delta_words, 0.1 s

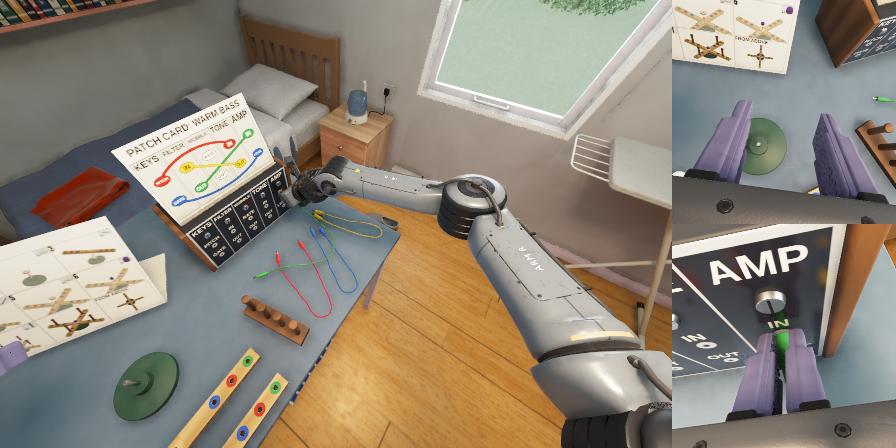R -170 579 539, -57 67 47, 64 -1 77, 10. L -432 334 28, -24 77 59, 93 -1 38, 50. Base. Camera 688, 0 81 59, 100 0 0

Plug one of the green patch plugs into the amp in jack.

R left 2 away 1 tipaway 0 close 10 L left 1 up 1 away 1
